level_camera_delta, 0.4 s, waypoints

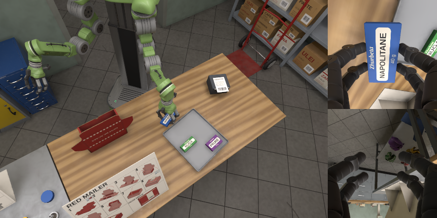R -708 1028 661, -28 85 -45, 86 1 -52, 49, tips 19 -33 147, 18 33 146, -18 33 147, -18 -33 146. L 68 1053 498, 10 98 -16, 83 -17 -53, 44, tips 18 29 146, 18 -30 146, -18 -30 146, -18 30 146. Base. Camera 2009, 4 88 47, 100 -4 0

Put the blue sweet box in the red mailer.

R500500500500500500500t500500500i500500500m500500500r500500500 L347500544478454497485t500492498i500512497m500512497r500488498 B500500500
